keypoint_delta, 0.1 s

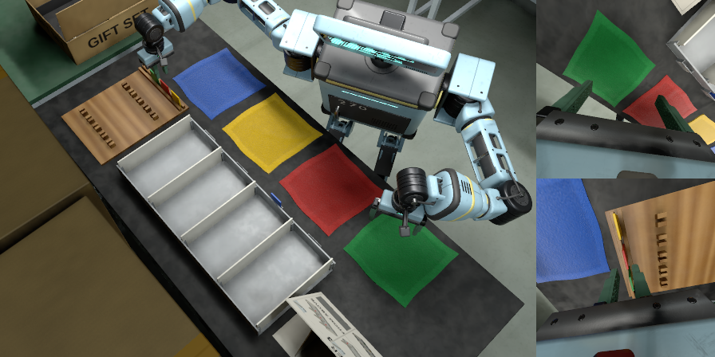R -375 1361 1207, -1 100 1, -75 0 -66, 23. L 340 1272 588, 0 100 0, -93 0 36, 110. Base. Camera 1479, 0 87 50, 100 0 0

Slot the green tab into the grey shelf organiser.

R472506531 L500500500 B500500500
